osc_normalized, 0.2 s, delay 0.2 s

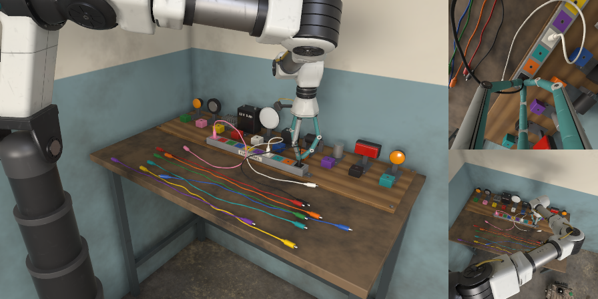R 430 -613 73, 1 0 -100, 89 -45 1, 1, tips 0 -8 199, 5 5 199, -6 3 198. Base. Camera -589 -516 608, 88 13 -46, 14 -99 -1

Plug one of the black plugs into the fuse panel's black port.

[0.004, -0.005, 0.017, 0.000, 0.000, 0.000, 1.00, 0.000, 0.000, 0.000, 0.000, 0.000, 0.000, 0.000, 0.000, 0.000, 0.000, 0.000, 0.000]
